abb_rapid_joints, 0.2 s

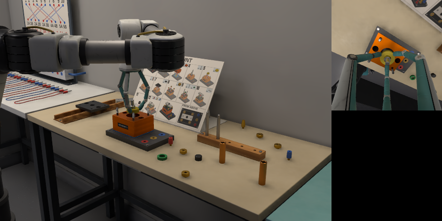R joints 94 81 -86 114 -89 94 -30, 411 -365 113, 0 -1 -100, -45 -89 1, 40, tips 0 -24 199, 24 14 199, -22 14 199. Torso joints 312. Base. Camera -829 -868 532, 91 27 -31, 28 -96 -1
MoveAbsJ [94.0,81.2,-85.9,114.1,-88.8,94.4,-30.4], vmax, fine, tool0;
g_MoveTo 39.5;
Set_thumb [0.0,-24.4,198.9];
Set_index [23.7,14.1,199.2];
Set_middle [-22.4,14.1,198.7];
Set_torso [311.9];
Set_base [0.0,0.0,0.0];

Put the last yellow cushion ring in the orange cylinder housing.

MoveAbsJ [92.3,81.5,-86.6,114.4,-90.1,92.2,-30.4], vmax, fine, tool0;
g_MoveTo 25.0;
Set_thumb [0.0,-10.4,195.4];
Set_index [1.6,1.0,191.2];
Set_middle [-1.5,4.7,191.7];
Set_base [0.0,-0.1,0.0];
